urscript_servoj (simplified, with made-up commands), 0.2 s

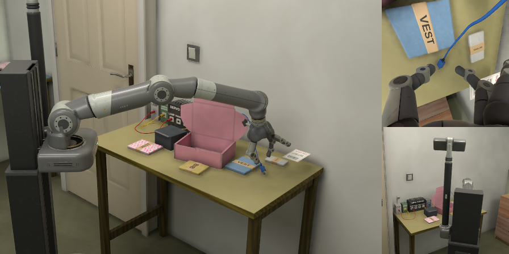R joints -3 68 3 36 -15 76 -50, 877 95 79, 19 17 -97, 84 48 25, 46, tips 0 -36 176, 30 125 157, 0 33 178, -30 125 157. Torso joints 709. Camera 407 -1860 987, 7 93 -37, 100 -7 2
servoj([-0.0445, 1.1829, 0.0578, 0.6360, -0.2536, 1.3178, -0.8748])
rq_move(179)
set_thumb([0.000, -0.036, 0.176])
set_index([0.030, 0.125, 0.157])
set_middle([0.000, 0.033, 0.178])
set_ring([-0.030, 0.125, 0.157])
set_torso([0.709])

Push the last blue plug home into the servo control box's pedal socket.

servoj([-0.0601, 1.1016, 0.0454, 0.8277, -0.1982, 1.0946, -0.7038])
rq_move(195)
set_thumb([0.000, -0.031, 0.176])
set_middle([0.000, 0.029, 0.178])
set_ring([-0.030, 0.124, 0.157])
